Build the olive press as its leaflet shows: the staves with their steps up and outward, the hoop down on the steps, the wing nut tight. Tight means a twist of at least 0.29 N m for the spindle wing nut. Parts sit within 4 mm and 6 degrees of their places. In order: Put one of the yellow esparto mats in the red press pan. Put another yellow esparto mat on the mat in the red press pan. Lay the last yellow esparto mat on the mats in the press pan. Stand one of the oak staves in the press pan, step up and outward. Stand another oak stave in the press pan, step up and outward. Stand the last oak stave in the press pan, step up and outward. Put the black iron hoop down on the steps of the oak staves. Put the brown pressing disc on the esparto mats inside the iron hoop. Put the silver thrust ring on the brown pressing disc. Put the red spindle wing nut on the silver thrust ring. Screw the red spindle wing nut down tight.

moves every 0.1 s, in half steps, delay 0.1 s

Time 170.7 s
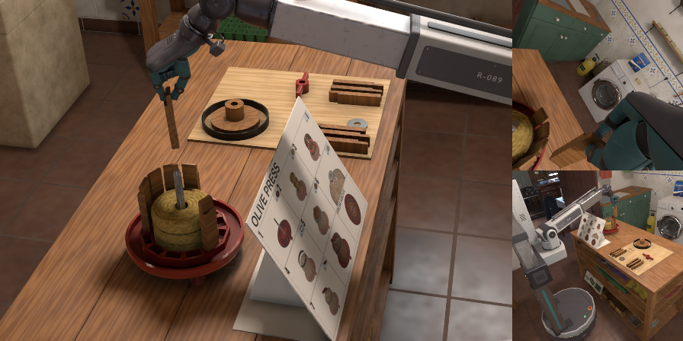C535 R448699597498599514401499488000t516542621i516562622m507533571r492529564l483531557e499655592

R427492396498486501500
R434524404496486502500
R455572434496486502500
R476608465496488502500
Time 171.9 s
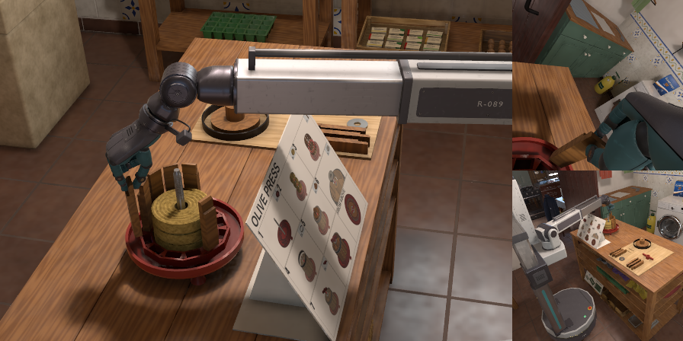C535 R432733572495599511404499473000t516542621i516562622m507533571r492529564l483531557e485685578

hold
hold
hold
hold
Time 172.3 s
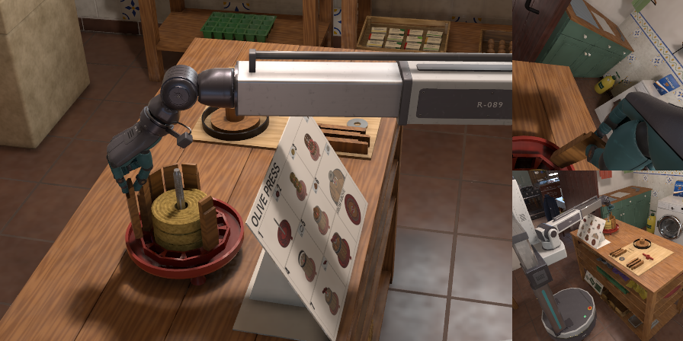C535 R432733572495599511404499473000t516542621i516562622m507533571r492529564l483531557e485685578

R502498504
hold
R500498504t501510496
hold
hold
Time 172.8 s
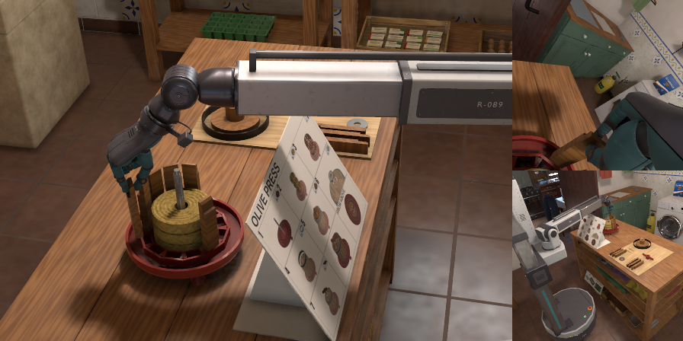C535 R432733573495599511404499473000t516542621i516562622m507533571r492529564l483531557e485685579

R501500502
R505502502
R510502501
R513502502499500503500
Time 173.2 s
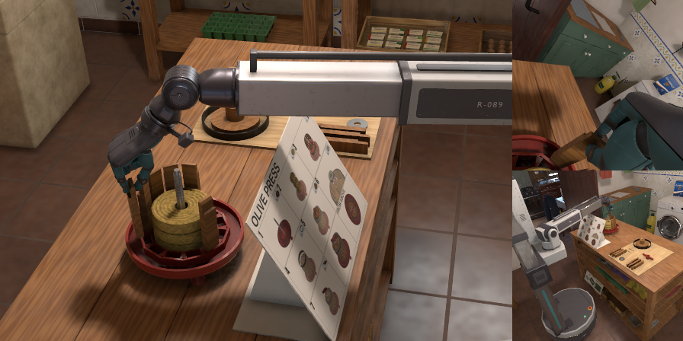C535 R433733573495599511404499473000t516542621i516562622m507533571r492529564l483531557e486686578

R513504502
R511504503
R510502501499500503500
R510502501
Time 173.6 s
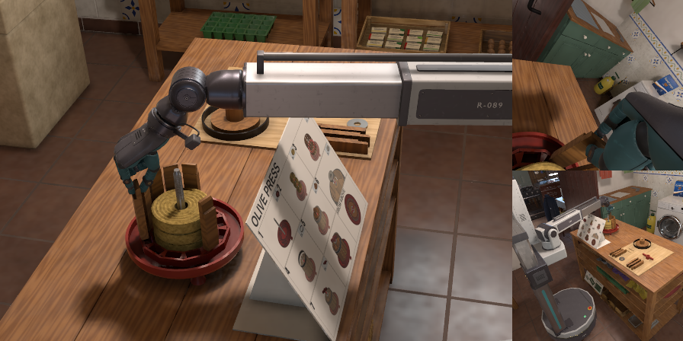C535 R435734573494599511404497473000t516542621i516562622m507533571r492529564l483531557e490687579

R511504503
R508506502
R506508503
R504510503
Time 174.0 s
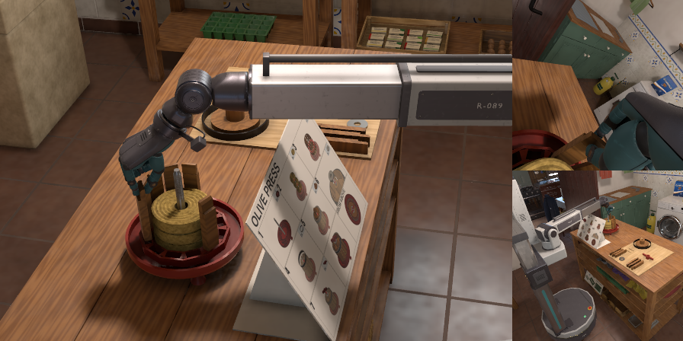C535 R437735573493599511404496473000t516542621i516562622m507533571r492529564l483531557e492688579

R502512504498500501500
R500512504
R498510505497500499500
R499510507495500498500
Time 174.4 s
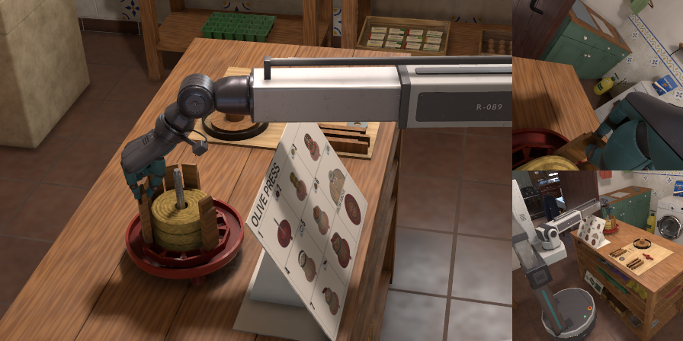C535 R437738573493599509404496473000t516542621i516562622m507533571r492529564l483531557e492690579

R498510508495500498500
R498508508495500498500
R498508508495500498500
R498508508495500498500
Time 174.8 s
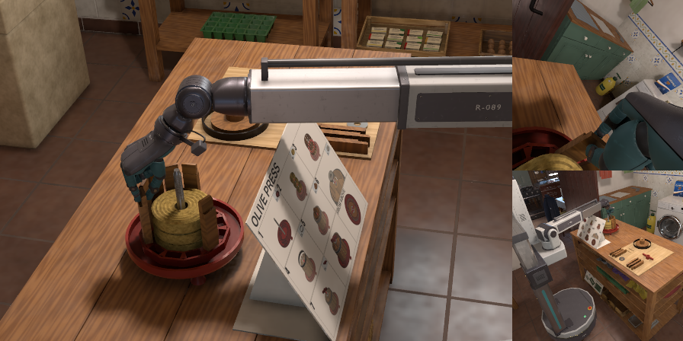C535 R437740574494600505404496473000t516542621i516562622m507533571r492529564l483531557e491692582

R499508507
R501504506497500499500
R500502504
hold
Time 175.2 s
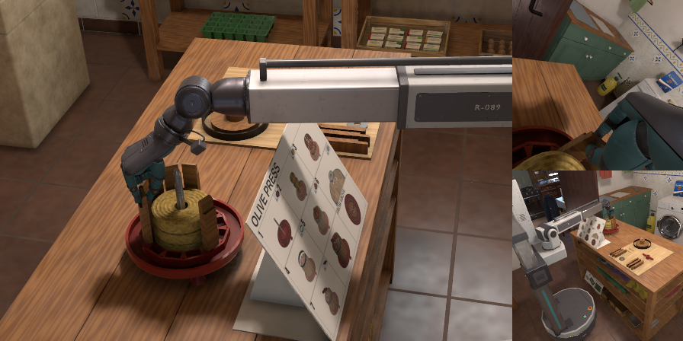C535 R437741575495600503404496473000t516542621i516562622m507533571r492529564l483531557e490693584

hold
Rt501508497i501493499
Rt500503499i500498500l501500500
Rt500499500i500500499r500500501l500500501
Ri500501500r500500501l500500501
Rt500499500r500500499l501500500
Rt500499500i500501500r500500499l500500499
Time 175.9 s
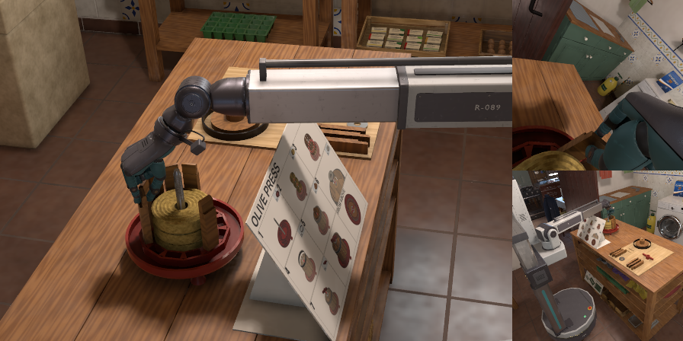C535 R437741575495600503404496473000t515540621i516564623m507533571r492529564l482531556e490693584

hold
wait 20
R501482502
R501462502t500502500i500499500
R504438507500502500500t500498500i500502500
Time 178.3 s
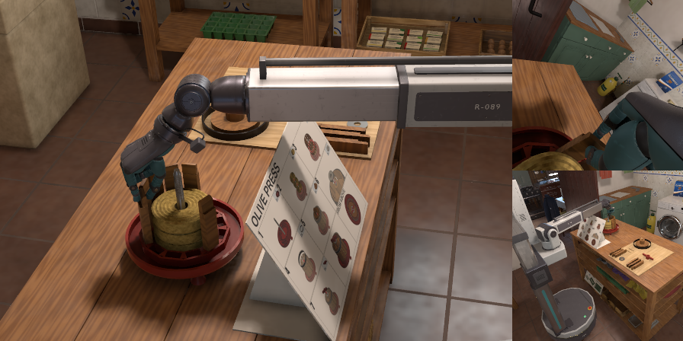C535 R437738575495600503404496473000t515540621i516564623m507533571r492529564l482531556e490690583

R513428520500504500500t500493500i500506500m500500504r500500503l500500502
R537446555500510500500t500488500i500507500m500501506r499500503l500500508
R563478591502520499500t500490500i499505500m500502511r499501509l501499508
R577500608502532499500i499502500m500502507r499501504l500501509
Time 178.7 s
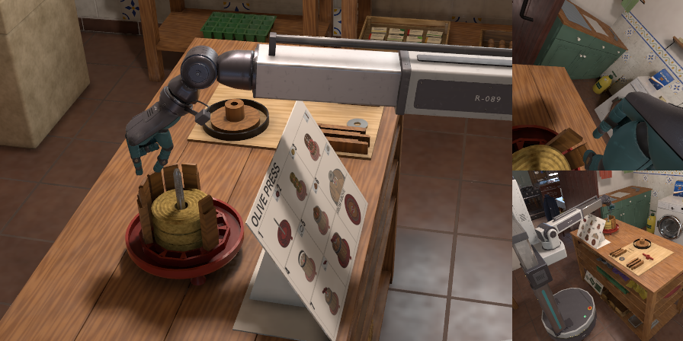C535 R444727585495600504402496481007t515530622i516570623m507534577r492529569l482530562e498681590

R580512609502540499500i499500500m500503505r500501503l500501504
R580520609504546498500t500498501i500499500m500501503r500501503l500501503
R578520610505550497500i500498500m500501503r500501503l501501502
R579520612505552497500t500499500i500498500r500501503l501501502
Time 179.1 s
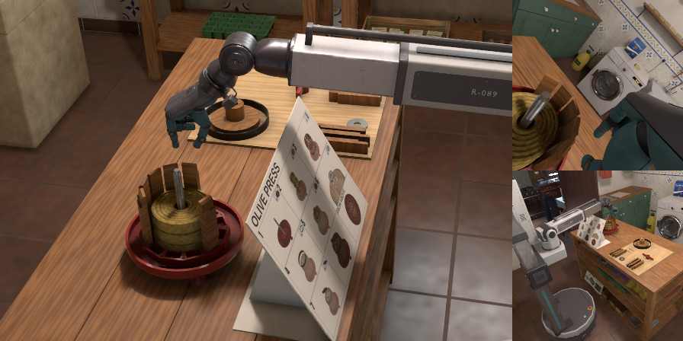C535 R461730608497600507401496513011t515527622i515570623m507536583r492531575l482531567e515684601

R579520612504552498500i500498500m500501502r499501503l500501502
R578520610503552496500m500500503l500501502
R578520610504552495500l500501502
R578520610504552495500r500500501
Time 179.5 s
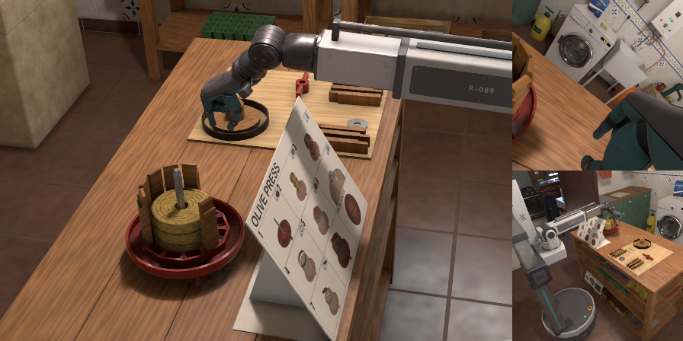C535 R478734631502600509413497548010t515527622i515568623m507536586r491532578l482532569e527687610

R579520612504552495500
R577520613504552495500l500500501
R576520611504550495500
R576520611502550495500
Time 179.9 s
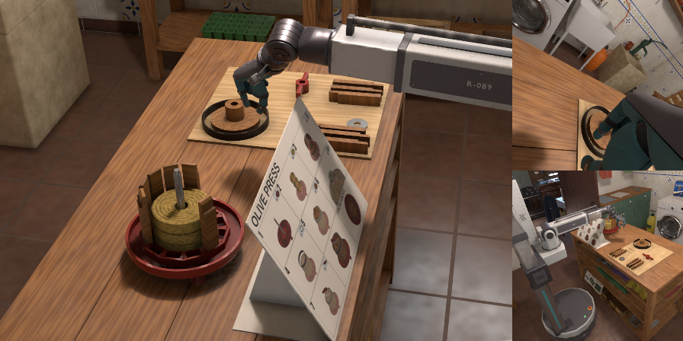C535 R495738655507599508436498577010t515527622i515568623m507536587r491532578l481532570e535690622

R578522610502552495500l501500501
R579522612502552495500
R577520613502552495500
R576520611502552495500
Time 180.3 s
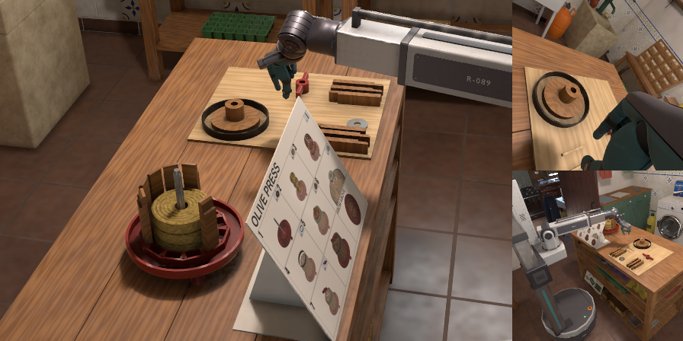C535 R512742678512599504469500595010t515527622i515568623m507536587r491532579l482532570e540693638

R576520611502552495500
R577520613502552495500
R577524613502550495500
R575534609500544496500
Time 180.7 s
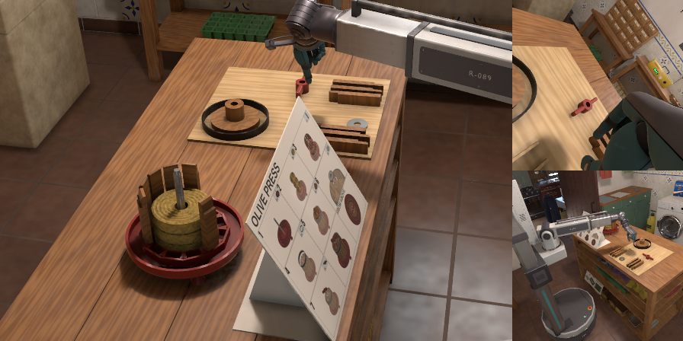C535 R529746701515599499505500600010t515527622i515568623m507536587r491532579l482532570e543697658

R571546600500534496500
R553562576501522497500
R536572549501514497500
R519564526
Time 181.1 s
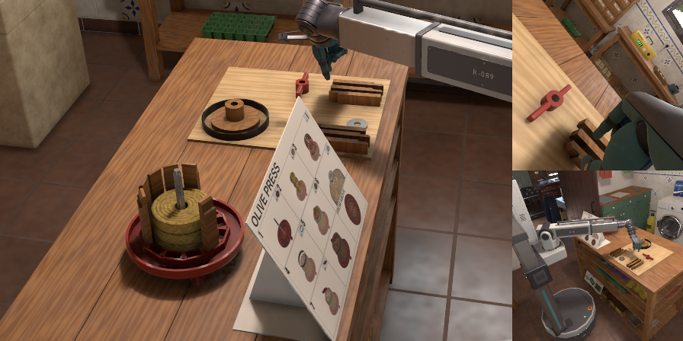C535 R540758717517599495524501597010t515527622i515568623m507536587r491532579l482532570e547707675

R506544511
R499524503
hold
hold
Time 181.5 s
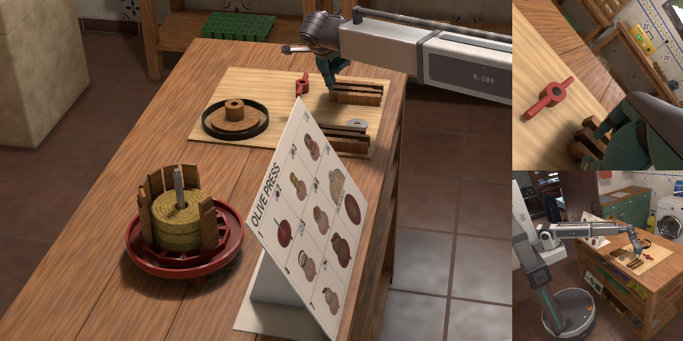C535 R541765719517598496525500597010t515527622i515568623m507536587r491532579l482532570e547712676

hold
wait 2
R498500496
hold
hold
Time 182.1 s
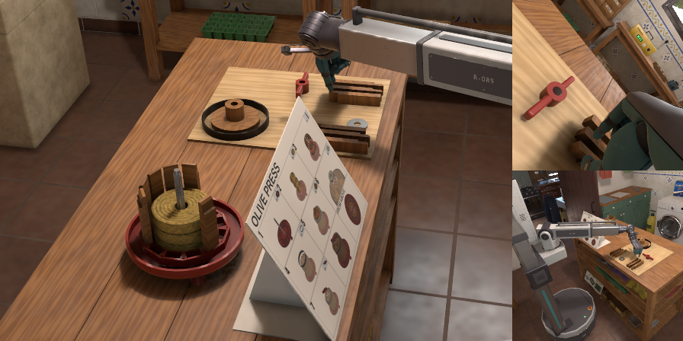C535 R541765718517598496524500597010t515527622i515568623m507536587r491532579l482532570e547712675

hold
R486508508t500498500i500502500
R474514514
R471522514
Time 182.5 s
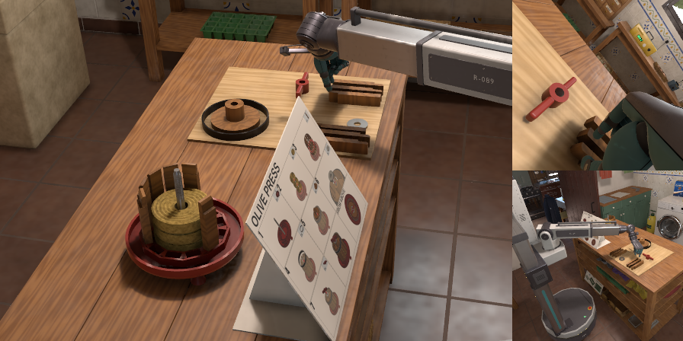C535 R539766720517598496525500597012t515526622i515569623m507536587r491532579l482532570e545714677

R478528510
R491530505
R503526501
R513516495
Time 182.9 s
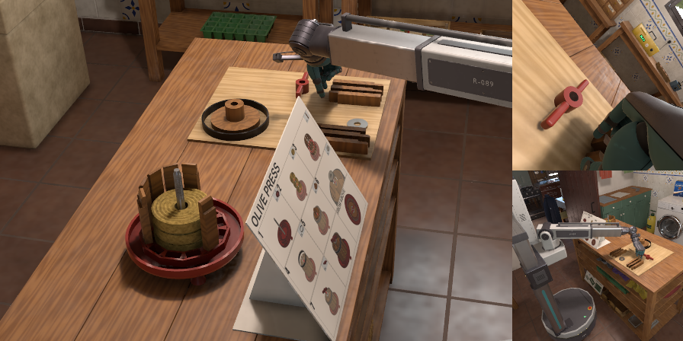C535 R537772721517598496525500597013t515525622i515570623m507536587r491532579l482532570e543719678

R521506493
R526500493
R526500493
R521500493
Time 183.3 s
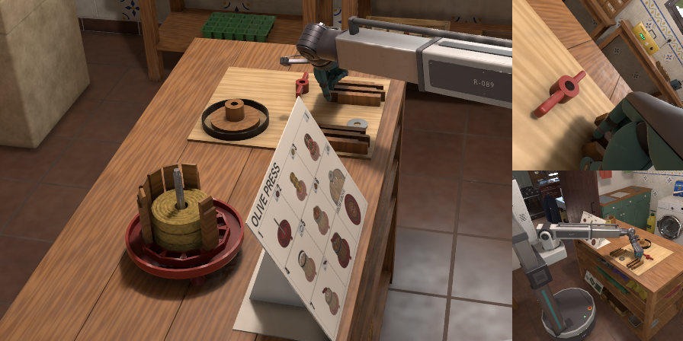C535 R542773720517598496524500597013t515525622i515570623m507536587r491532579l482532570e547719676

R519498494
hold
R504500498
hold
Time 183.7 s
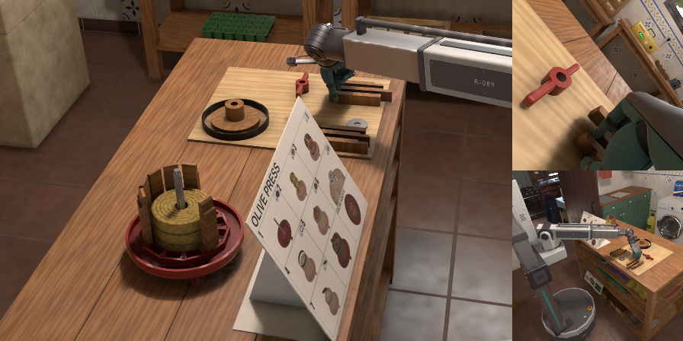C535 R544773719517598496524500597013t515525622i515570623m507536587r491532579l482532570e550719676

R498500501
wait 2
R493504499t500503500i500495499
R488510500t500507500i501493499
R491514500t500510500i501493499
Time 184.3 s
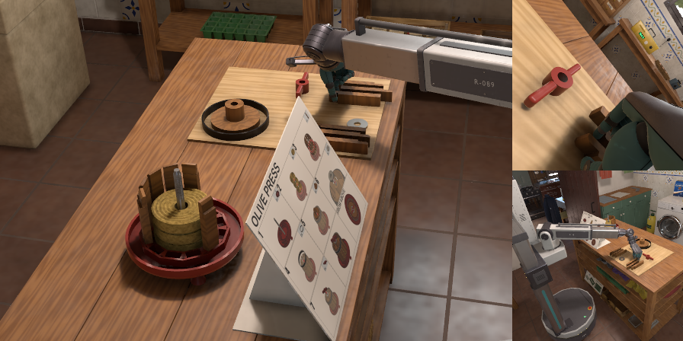C535 R543774719517598496525500597008t515528622i515565622m507536587r491532579l482532570e549720676

R494512501t500510500i501493499
R496508500t500504500
Rt500503500
Rt500501499i499505501r500500499
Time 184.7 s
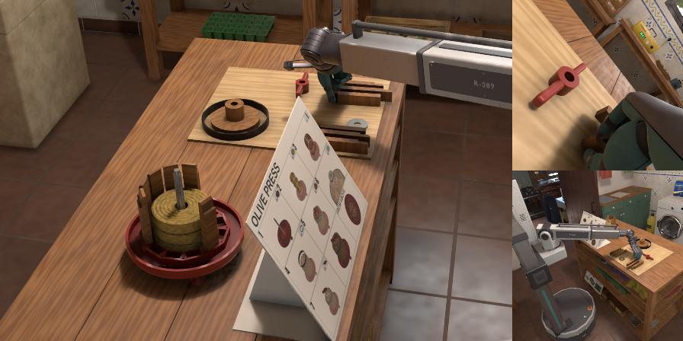C535 R542775719517598496525500597000t515535622i516559622m507536587r491532579l482532570e548722676

R500500500t501505498i500501500m500499496r500499496l501500497
Rt501509497i501496499m500498496l501499496
Rm500498496r500499496l502499496
Rm500498496r500499496l501499496
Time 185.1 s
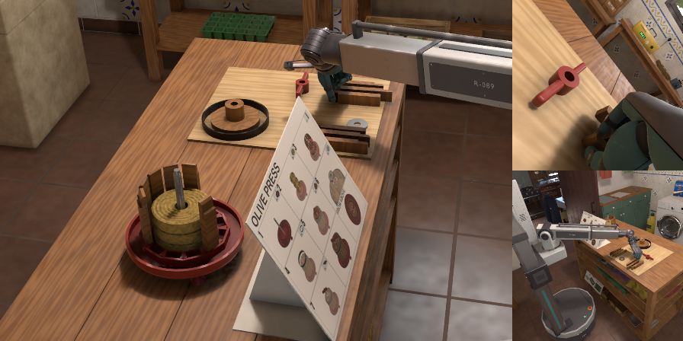C535 R543775719517598496524500597000t516539621i516561622m507535583r491531575l483531567e548722676

Rt500505499m500498496r500499496l501499496
Rm500498496r500499496l501499496
Rm500499496r500499496l501500497
R500496500m500499496r500499496l501500498
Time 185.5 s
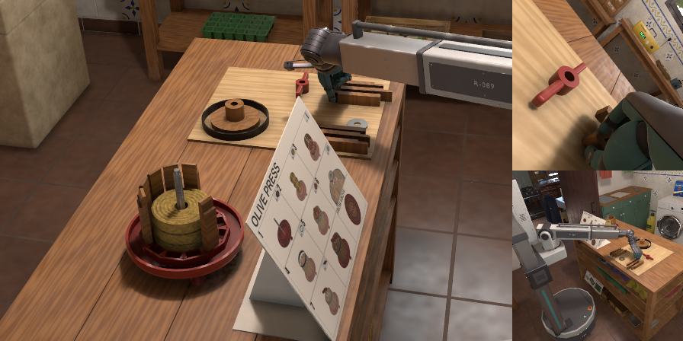C535 R543775719517598496524500597000t516539621i516561622m507533580r491530571l483530562e548721676

R504490498m500499496r500499496l500501498
R508480498m500499496r500499496
R514466497501500502500
R519448494500500504500
